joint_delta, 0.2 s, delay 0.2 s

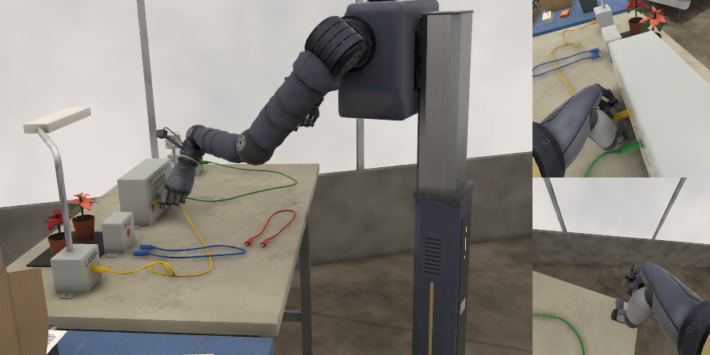R joints 63 71 -90 105 26 -64 135, 553 -440 132, 41 16 -90, 36 -93 0, 13, tips 17 27 106, 17 67 108, 6 43 74, -10 40 66, -21 39 59. L joints 40 0 -33 54 -15 -99 149, 630 198 29, 45 7 -89, 43 -89 15, 6, tips 14 -32 105, 18 -61 108, 7 -45 62, -10 -42 56, -22 -41 51. Torso joints 777. Base. Camera -533 1480 571, 52 -81 -27, -85 -52 -4

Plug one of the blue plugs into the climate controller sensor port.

R500500500501500500500501t499500500i500501500m500500500l501500499 L447517489653484402481506t503504501i499494500m500501511r500502508l501502505 B500500500
